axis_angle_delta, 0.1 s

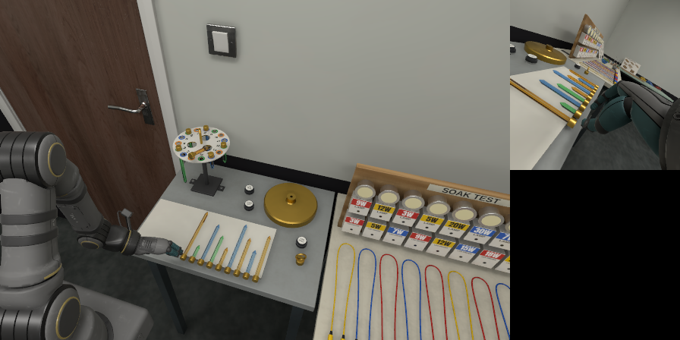R 356 -54 67, 34 -25 -90, 2 -96 28, 12, tips 13 22 105, 13 57 105, 5 36 62. Base. Camera -36 -402 847, 69 21 -69, 30 -95 1

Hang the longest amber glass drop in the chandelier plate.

position: -0.4 0.4 -0.7; rotation: 0.33 -0.20 -0.92 2.2; gripper: 1.1; thumb: 0.0 0.0 0.0; index: 0.0 0.0 0.0; middle: 0.0 0.0 0.0
base: 0.0 0.0 0.0
